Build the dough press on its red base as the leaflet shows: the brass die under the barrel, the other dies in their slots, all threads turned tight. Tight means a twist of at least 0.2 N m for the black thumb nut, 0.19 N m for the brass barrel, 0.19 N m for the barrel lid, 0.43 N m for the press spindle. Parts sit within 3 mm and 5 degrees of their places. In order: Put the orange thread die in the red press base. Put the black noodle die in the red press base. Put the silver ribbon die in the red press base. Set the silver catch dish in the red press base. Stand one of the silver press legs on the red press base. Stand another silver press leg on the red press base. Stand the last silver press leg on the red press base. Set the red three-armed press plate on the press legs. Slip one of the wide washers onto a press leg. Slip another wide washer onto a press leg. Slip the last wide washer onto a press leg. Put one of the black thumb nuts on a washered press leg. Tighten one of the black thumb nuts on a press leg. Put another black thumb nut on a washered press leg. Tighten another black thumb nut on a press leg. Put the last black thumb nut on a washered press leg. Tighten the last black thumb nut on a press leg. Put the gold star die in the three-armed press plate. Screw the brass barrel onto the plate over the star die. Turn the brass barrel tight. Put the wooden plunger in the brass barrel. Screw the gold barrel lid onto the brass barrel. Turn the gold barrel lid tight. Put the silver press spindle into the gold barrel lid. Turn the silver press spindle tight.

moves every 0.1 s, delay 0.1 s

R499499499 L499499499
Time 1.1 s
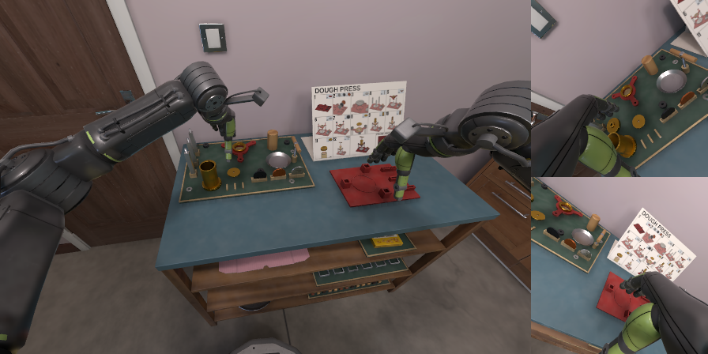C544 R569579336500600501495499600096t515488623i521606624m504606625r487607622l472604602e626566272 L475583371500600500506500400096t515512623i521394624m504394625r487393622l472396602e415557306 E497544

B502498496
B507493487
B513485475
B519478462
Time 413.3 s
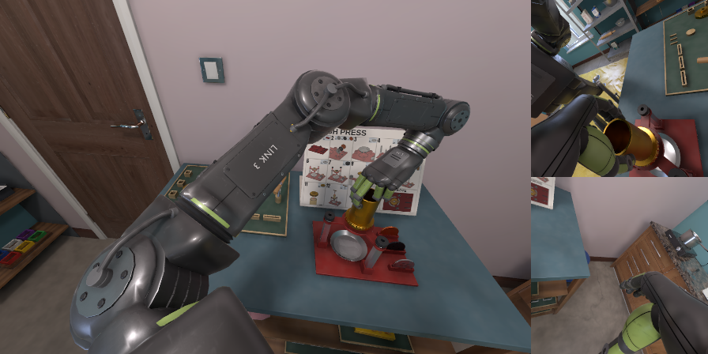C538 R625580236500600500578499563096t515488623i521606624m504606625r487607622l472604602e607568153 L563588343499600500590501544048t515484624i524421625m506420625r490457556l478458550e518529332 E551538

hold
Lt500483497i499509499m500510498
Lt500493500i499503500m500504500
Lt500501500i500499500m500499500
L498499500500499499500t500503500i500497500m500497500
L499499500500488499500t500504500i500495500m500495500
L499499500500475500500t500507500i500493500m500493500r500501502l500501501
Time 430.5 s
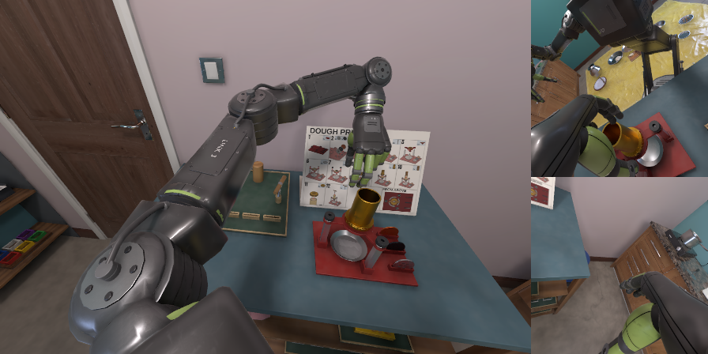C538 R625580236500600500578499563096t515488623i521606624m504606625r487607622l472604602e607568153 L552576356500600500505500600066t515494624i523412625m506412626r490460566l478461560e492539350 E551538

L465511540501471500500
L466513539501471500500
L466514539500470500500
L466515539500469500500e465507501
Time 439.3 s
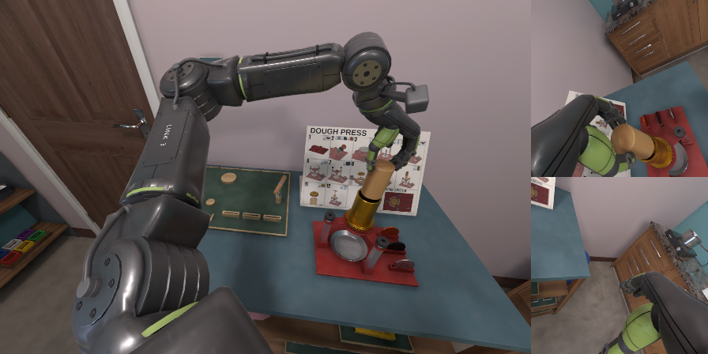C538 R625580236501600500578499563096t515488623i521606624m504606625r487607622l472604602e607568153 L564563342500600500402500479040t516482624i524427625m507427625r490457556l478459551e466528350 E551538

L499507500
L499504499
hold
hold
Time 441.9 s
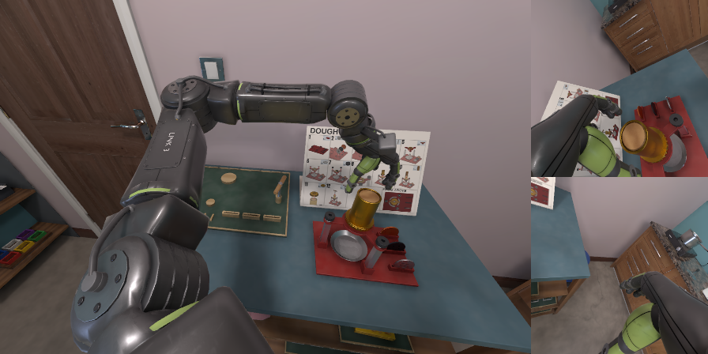C538 R625580236500600500578499563096t515488623i521606624m504606625r487607622l472604602e607568153 L561579346499600500402499479086t516504624i524403625m507401625r490459563l479461557e463535352 E551538

L465499541500495500500r500500502l500500502
L463502540500495500500e469511496
L461504539500494500500r500500502e468510494
L460505536501494500500r500501501
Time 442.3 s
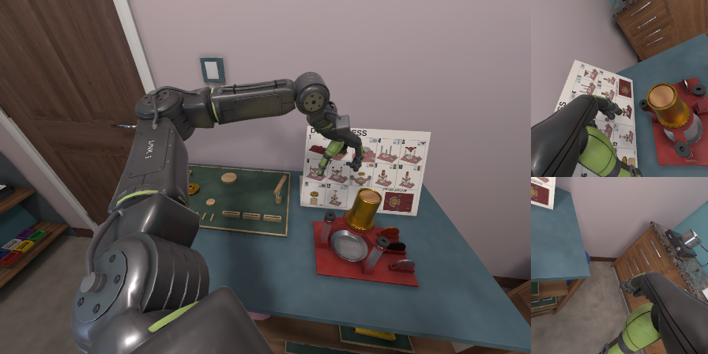C538 R625580236501600500578499563096t515488623i521606624m504606625r487607622l472604602e607568153 L547579364500600500404500472086t516504624i524403625m506402625r490459565l478461559e450540351 E551538

L459506535501493500500
L457507533500493500500
L456507532500493501500
L455508530500493501500
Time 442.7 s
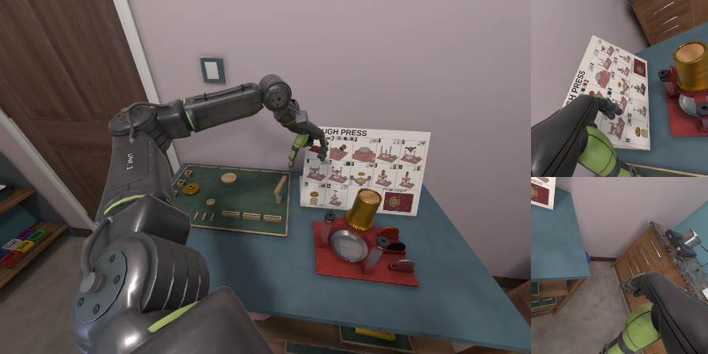C538 R625580236501600500578499563096t515488623i521606624m504606625r487607622l472604602e607568153 L528583379500600500408500462086t516504624i524403625m506402625r490460566l478461559e437547348 E551538

L454509528500493500500
L454509526501493500500
L453509524501493500500
L452510523500493500500
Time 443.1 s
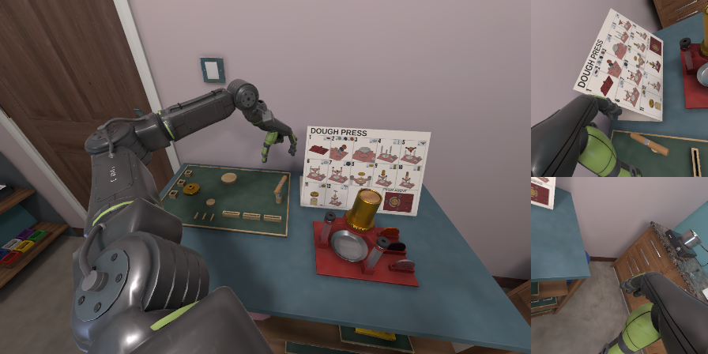C538 R626580236501600500578499563096t515488623i521606624m504606625r487607622l472604602e608568153 L508587392500600500412500452086t516504624i524403625m506402625r490460566l478461559e426553342 E551538

L451511521500493501500
L450511519500492501500
L450512517500492500500e484515484
L450513515500493500500e485515485
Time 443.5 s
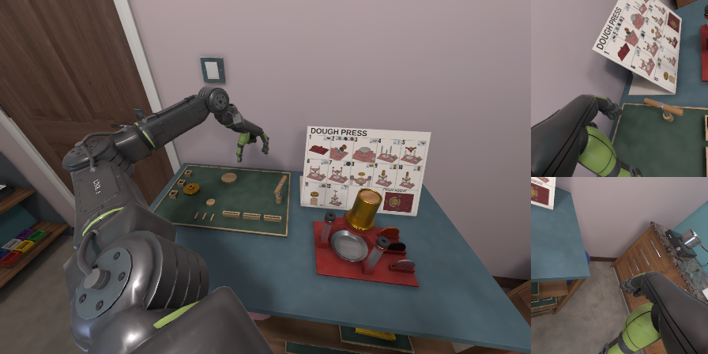C538 R626580236501600500578499563096t515488623i521606624m504606625r487607622l472604602e608568153 L486593401500600500418499442086t516504624i524403625m506402625r490460566l478461559e418559336 E551538

L450514513501493500500e486513485
L450515512501493501500e488512486
L450516510500493501500
L450518508500493500500
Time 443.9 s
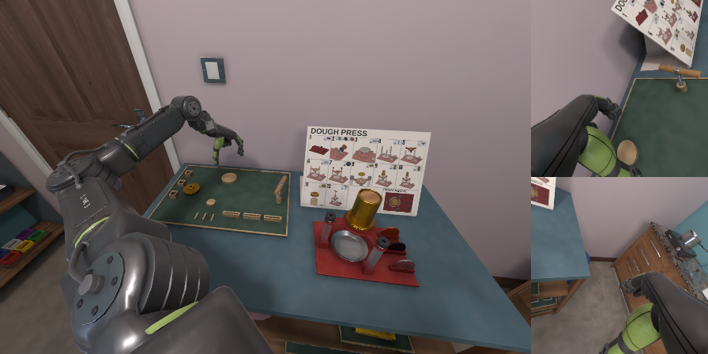C538 R626580236501600500578499563096t515488623i521606624m504606625r487607622l472604602e608568153 L464600407500600500425500434086t516504624i524403625m506402625r490460566l478461559e411565329 E551538

L450519506500493500500
L450521504500494500500
L453523502501494500500
L454527500501494501500e494513488
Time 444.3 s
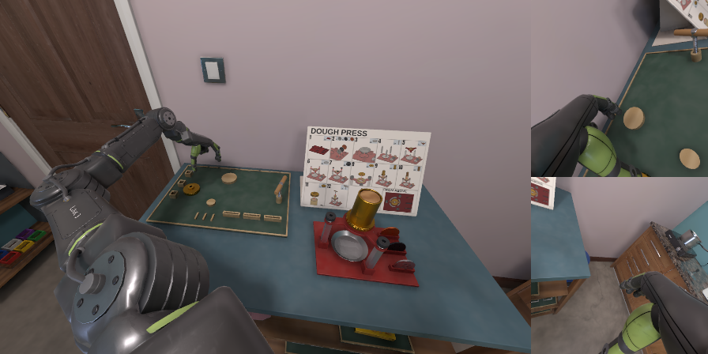C538 R626580236501600500578499563096t515488623i521606624m504606625r487607622l472604602e608568153 L442609410501600500432500427086t516504624i524403625m506402625r490460566l478461559e407569323 E551538

L459531498500494501500
L466535497500495500500
L477533498
L488526498500499501500
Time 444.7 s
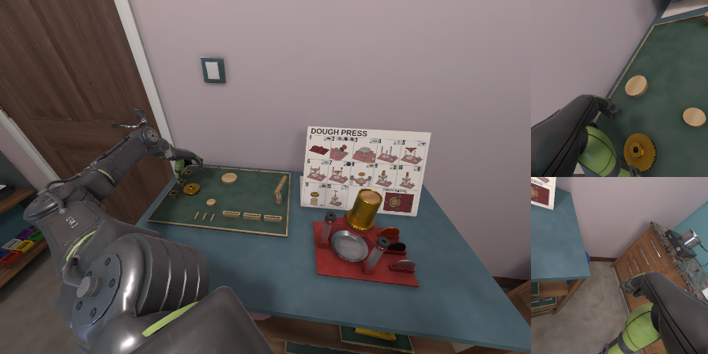C538 R626580236501600500578499563096t515488623i521606624m504606625r487607622l472604602e608568153 L425624410501600500438500422086t516504624i524403625m506402625r490460566l478461559e405574318 E551538

L497514499
L500504499
hold
hold
hold
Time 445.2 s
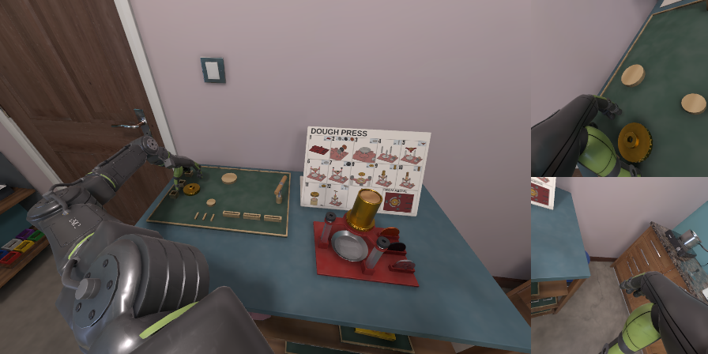C538 R626580236501600500578499563096t515488623i521606624m504606625r487607622l472604602e608568153 L424630409500600500438500422086t516504624i524403625m506402625r490460566l478461559e405576318 E551538

hold
hold
L502498499
hold
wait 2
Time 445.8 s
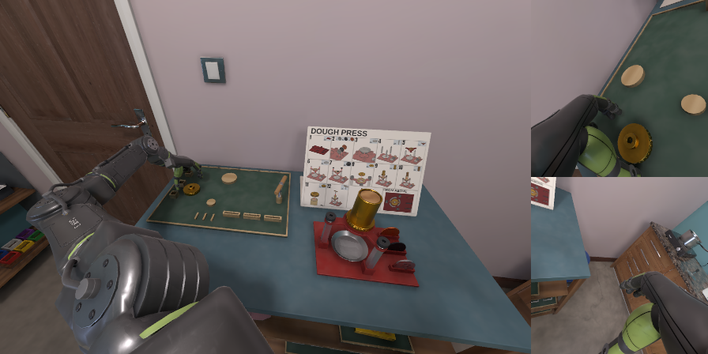C538 R626580236501600500578499563096t515488623i521606624m504606625r487607622l472604602e608568153 L424630409500600500438500422086t516504624i524403625m506402625r490460566l478461559e405576318 E551538

L501507499t499495500i500505500m500506500
L501516499
L501519499t500495500i500505500m500505500
L501516500t500496500i500505500m500505500
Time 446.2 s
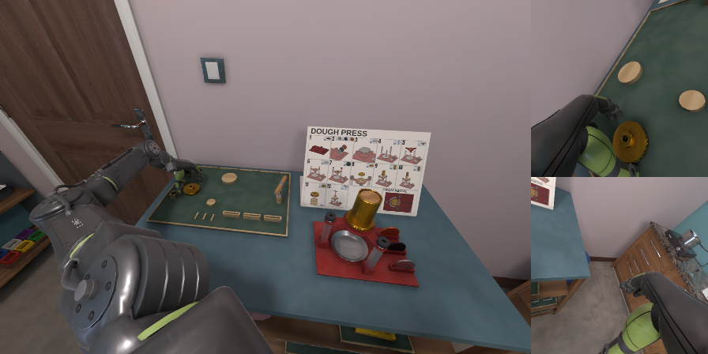C538 R626580236501600500578499563096t515488623i521606624m504606625r487607622l472604602e608568153 L424635409500600500438499422076t515499625i524408625m506408625r490460566l478461559e406577318 E551538

L500509500t500496500i500505500m500505500
Lt500496500i500505500m500505500
L501498499501499500500t500496500i500505500m500505500
Lt500496500i500505500m500505500
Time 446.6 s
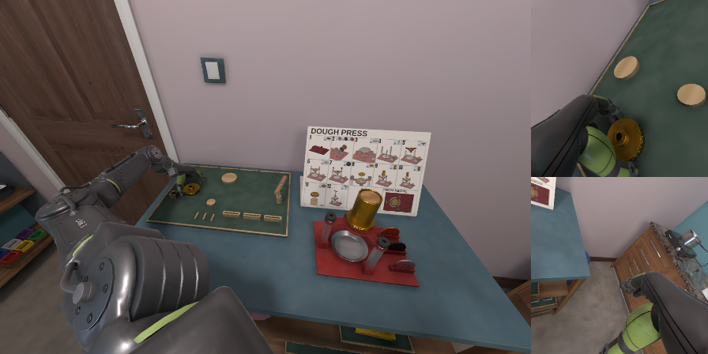C538 R626580236501600500578499563096t515488623i521606624m504606625r487607622l472604602e608568153 L424638410500600500438500421066t515495625i524414625m506413625r490460566l478461559e407578319 E551538

L500499499500500500500t500496500i500505500m500505500
Lt500501500i499500500m500500501
L501499499t500493500i499503500m500503500
Lt501484499i499507500m500507499r500500497l500500498
Lt501477498i500511500m500510498l501500497
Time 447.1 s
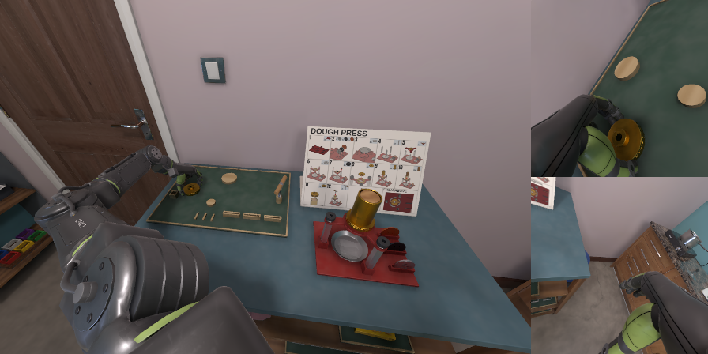C538 R626580236501600500578499563096t515488623i521606624m504606625r487607622l472604602e608568153 L424638410500600500438500421062t515493624i523416625m506416626r490460566l478461559e407578319 E551538

Li500511499m500510498r500500497
Lt501477498i499513499m500512498r500500497l501499498
Lt501477497r500500497l501500498
L501497499t502477497r500500497l500500498
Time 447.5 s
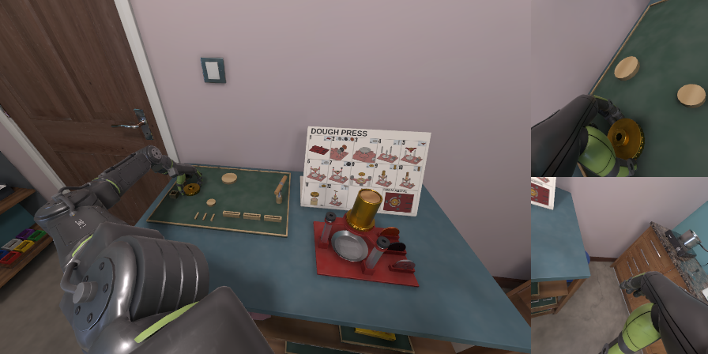C538 R626580236501600500578499563096t515488623i521606624m504606625r487607622l472604602e608568153 L424638410500600500438500421058t515491625i524417626m506417625r490460562l479460556e407578319 E551538

L504488497i499512499r500500497l500500498
L509478495
L521473489500495500500t502478497i499513498m499512497r500499498l500499498e490495486
L534470483500490499500t502478496i499513498m499512497l500499498e488495482
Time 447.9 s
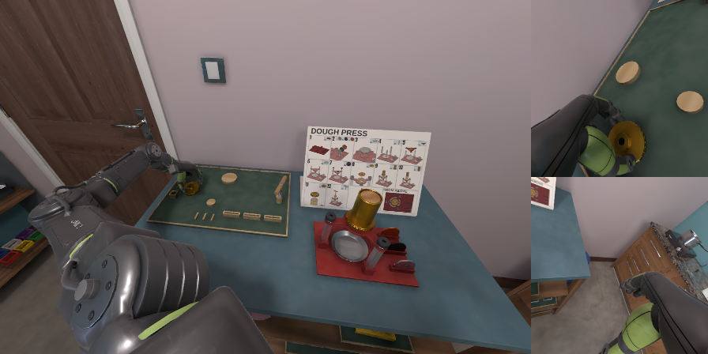C538 R626580236501600500578499563096t515488623i521606624m504606625r487607622l472604602e608568153 L426634408500600500438500421049t515485624i524421626m506421625r490460559l479460554e405576317 E551538

L542469480501487500500m500512498r500499498e489491485
L544471480501485500500r499499499l500499499e492490490
L545473479500484499500i499511499l500499499e496492496
L545474479499483499500e500493503
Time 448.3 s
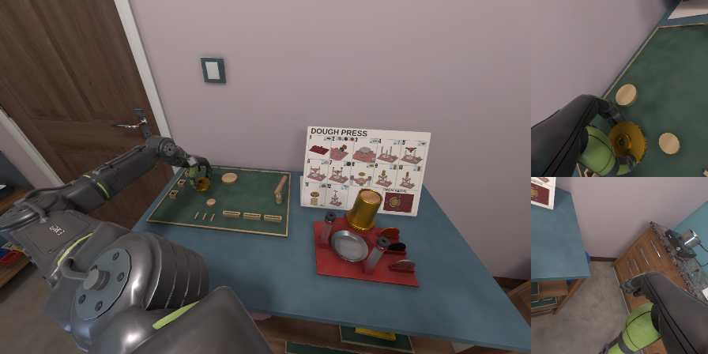C538 R626580236501600500578499563096t515488623i521606624m504606625r487607622l472604602e608568153 L442622401499600501454500411048t515486625i524423625m506422625r490459557l478459552e400573311 E551538

L545475479499482499500r500498499e504492511
L545476479500482499500e507493516
L544476479500482500500e512491524
L544477479499482500500e516487530
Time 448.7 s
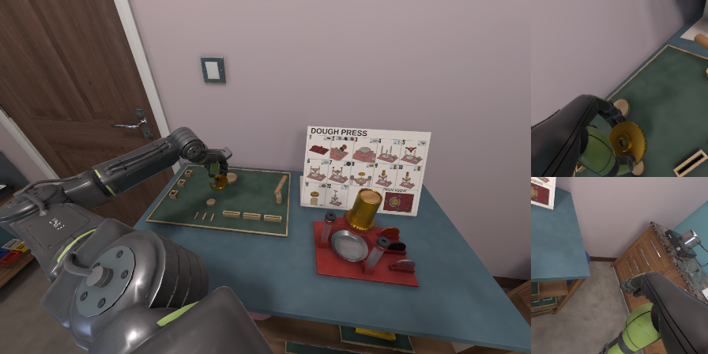C538 R626580236501600500578499563096t515488623i521606624m504606625r487607622l472604602e608568153 L461611392500600501479501402048t515486625i524423626m507422625r490457556l478458551e402570314 E551538

L544478479499481499500e522485535
L544478479500481499500e529480539
L543479479499482500500e535478540
L543480479499482500500
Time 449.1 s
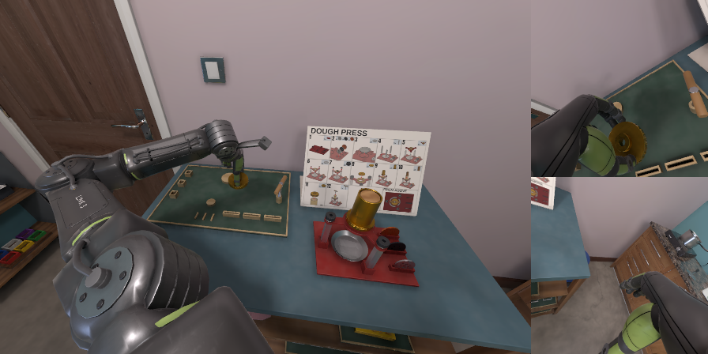C538 R626580236501600500578499563096t515488623i521606624m504606625r487607622l472604602e608568153 L480602383500600501507501400048t515486625i524423626m507422625r490457556l478458551e411563329 E551538

L542479479499481500500
L542480479499481500500
L543480479499481500500
L544480478499482500500
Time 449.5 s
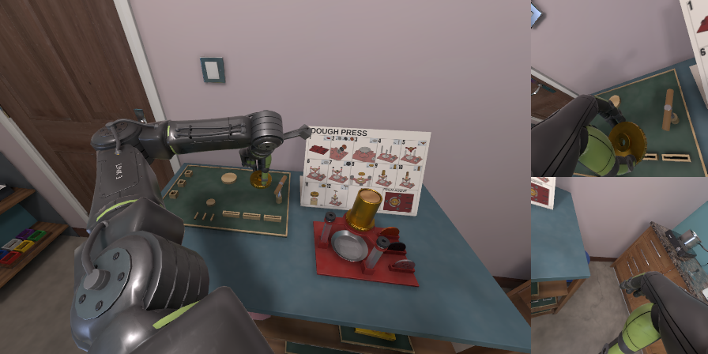C538 R626580236501600500578499563096t515488623i521606624m504606625r487607622l472604602e608568153 L499593374500600501535501406048t515486625i524423626m507422625r490457556l478458551e431551345 E551538

L544481478499482500500e561464514
L543481478500481500500e562455504
L543479478500481500500e561456496
L544480477500482499500e560464491
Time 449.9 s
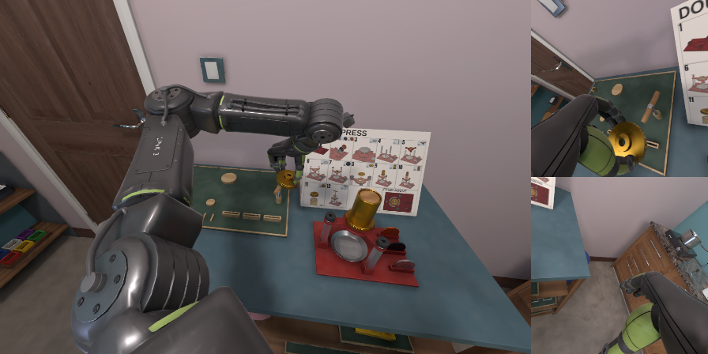C538 R625580236501600500578500563096t515488623i521606624m504606625r487607622l472604602e607568153 L518586364499600500560501420048t515486625i524423626m507422625r490457556l478458551e458536351 E551538

L546482477500483499500e559470486
L546483477500483500500e559474481
L546485477500483500500e557479476
L546486477500484499500e555483472
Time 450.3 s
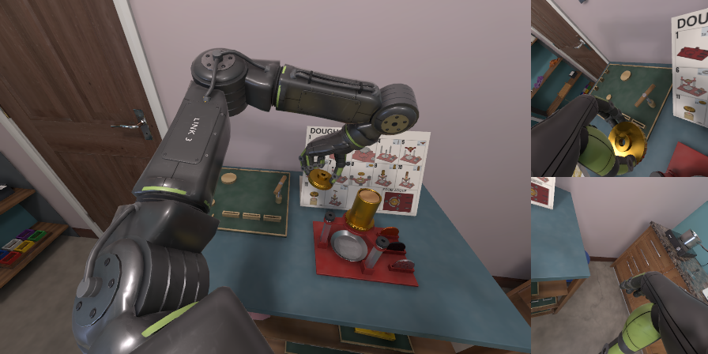C538 R625581236501600500578499563096t515488623i521606624m504606625r487607622l472604602e607568153 L538578355499600500579501439048t515486625i524423626m507422625r490457556l478458551e484522346 E551538

L545491477500486499500e553490470
L543496478500488499500e550496469
L531506484500492499500e538500475
L518512491e523501484
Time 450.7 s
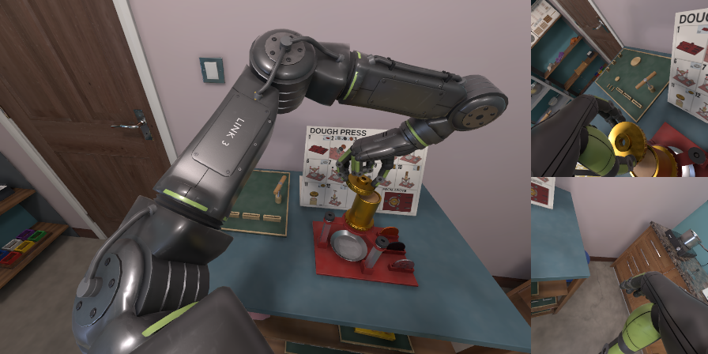C538 R625580236501600500578499563096t515488623i521606624m504606625r487607622l472604602e607568153 L558575345499600500591501458048t515486625i524423626m507422625r490457556l478458551e508517333 E551538

L506509497e511502493
Le503501498
hold
hold
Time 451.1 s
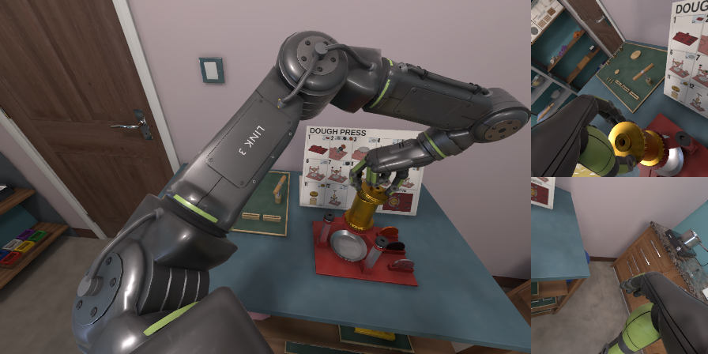C538 R625580236500600500578499563096t515488623i521606624m504606625r487607622l472604602e607568153 L564579342500600500592500461048t515486625i524423626m507422625r490457556l478458551e513517328 E551538

hold
hold
L498499501
L496499501t504477496i498511498m499510498
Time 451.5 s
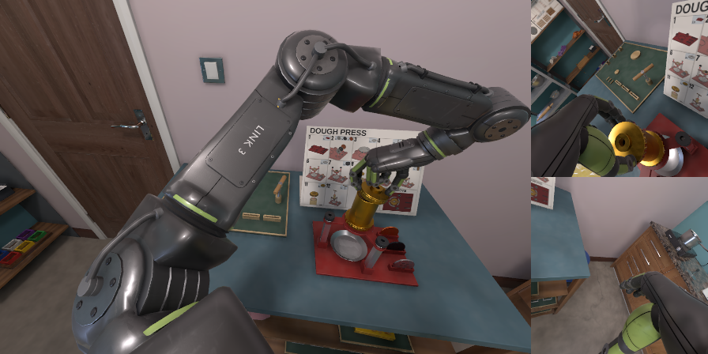C538 R625580236500600500578499563096t515488623i521606624m504606625r487607622l472604602e607568153 L564578342500600500592500461048t515486625i524423626m507422625r490457556l478458551e513517328 E551538

hold
hold
hold
hold
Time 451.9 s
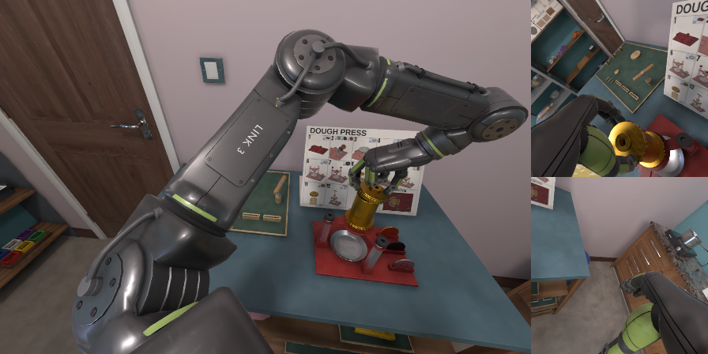C538 R625580236500600500578499563096t515488623i521606624m504606625r487607622l472604602e607568153 L563578343500600500592500461048t517487625i523423626m506423625r490457556l478458551e513517329 E551538

L496497502499500495500t501477496
L493497504498500491500
L493498503
L496501501500500498500
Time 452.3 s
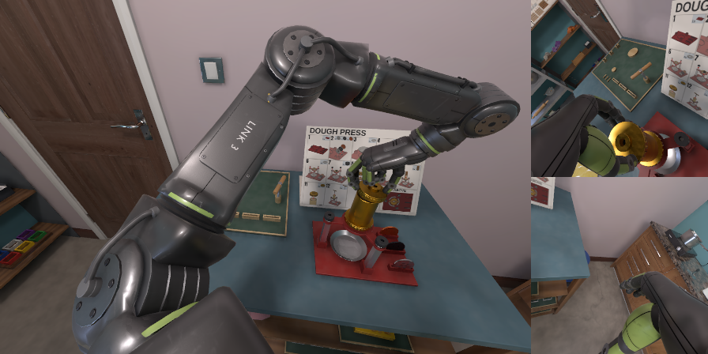C538 R625580236500600500578500563096t515488623i521606624m504606625r487607622l472604602e607568153 L562578343507600499592493461048t516487625i523423626m506423625r490457556l478458551e508515331 E551538

L499505500
L499508500500501500500t500477496
L499506500500511500500
L499506501500525500500
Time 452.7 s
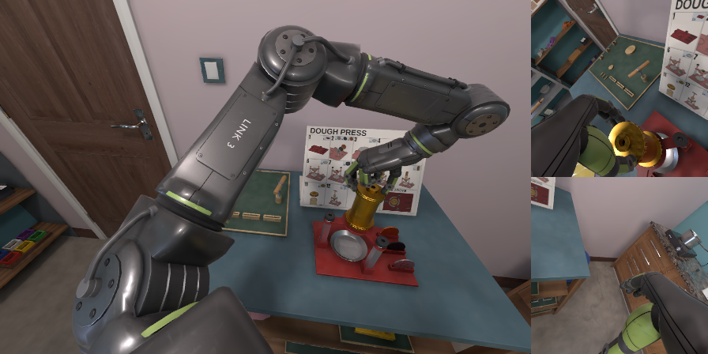C538 R625580236500600500578499563096t515488623i521606624m504606625r487607622l472604602e607568153 L562580344509600499591492460048t516486625i523423626m506423625r490457556l478458551e508516332 E551538

L500505502499540501500e485494505
L501503502500551502500e478493507
L501502502501556501500
L500502501500557501500e467500515
